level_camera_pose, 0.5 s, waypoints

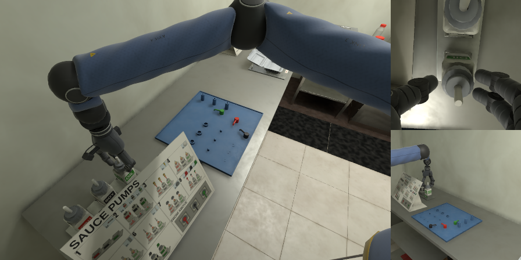R -272 587 368, 0 100 0, -86 0 51, 53, tips 0 -38 177, 15 37 178, -15 37 178. Base. Camera 729, 0 74 67, 100 -1 0
R432647342500600500414500551053t500500500i500500500m500500500 B500500500

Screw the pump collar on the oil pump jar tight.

R432647342501600500405501468053
